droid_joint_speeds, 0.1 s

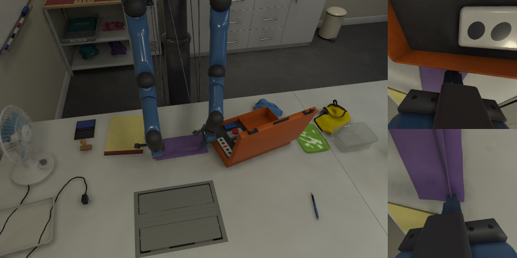R joints -1 34 45 0 -96 -93, 548 -204 22, -31 0 -95, 95 7 -31, 2. L joints -13 21 67 14 -92 108, 524 55 31, -12 -23 -97, 99 7 -14, 2. Torso joints 701. Base. Camera 1445 -150 1182, -67 11 -74, 17 99 0

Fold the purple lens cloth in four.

[0.01, 0.03, -0.05, 0.00, 0.00, -0.01, 0.87, 0.01, -0.02, 0.05, 0.02, -0.01, -0.01, 0.87, 0.000, 0.000, 0.000, 0.00]
